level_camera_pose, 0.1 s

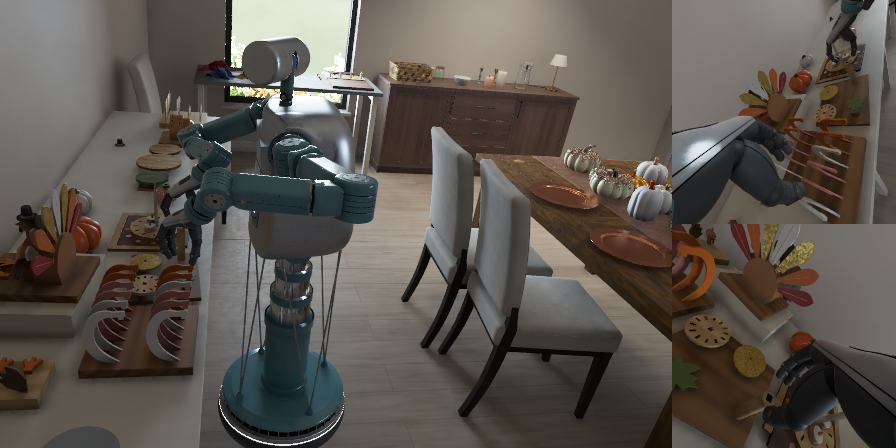R -394 746 1485, 0 100 0, -98 0 -17, 42, tips 15 18 124, 24 75 125, 6 75 125. L -279 625 1053, 0 100 0, 91 0 -42, 42, tips 15 -18 124, 24 -76 126, 7 -75 125. Base. Camera 907, 5 43 90, 99 -11 0
R402686621500600500402500483042t500500500i500500500m500500500 L430656513500600500591500458042t500500500i500500500m500500500 B500500500

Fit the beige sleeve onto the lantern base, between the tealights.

R401692622500600500402500482042 L430656513500600500591500458043t500501500
